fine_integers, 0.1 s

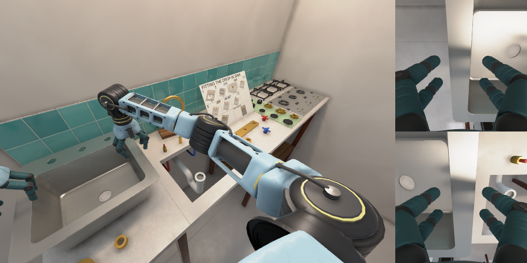R 599 -120 1037, 1 0 -100, 0 -100 0, 56, tips 19 -36 131, 19 36 131, -19 36 131, -19 -36 131. L 598 217 1050, 3 0 -100, 0 -100 0, 57, tips 19 37 131, 19 -36 131, -19 -36 131, -19 36 131. Base. Head -40 39. Camera 123 -53 1458, 60 -49 -63, -64 -77 0
59918,-11959,103665,-31397,-16,-182,5643,1858,-3616,13110,1857,3647,13121,-1857,3648,13121,-1857,-3645,13121,59789,21672,105018,31374,-49,543,5665,1857,3654,13091,1857,-3631,13108,-1857,-3630,13108,-1857,3632,13108,0,0,0,-6904,6823

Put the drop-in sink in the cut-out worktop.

60019,-11996,101398,-31420,-26,22,5657,1858,-3636,13111,1857,3690,13117,-1857,3690,13118,-1857,-3687,13118,59999,21642,102243,31440,-48,-12,5718,1857,3593,13094,1857,-3667,13110,-1857,-3666,13110,-1857,3668,13110,-1,-30,-1,-6886,6822
